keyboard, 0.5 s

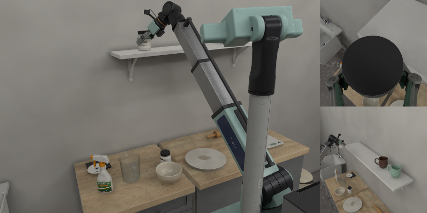R -96 102 1358, -68 64 35, 46 0 89, 70. Camera 890, -2 33 94, 100 5 0

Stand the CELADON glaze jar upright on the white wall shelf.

> a18 f5 w100 q1 x10
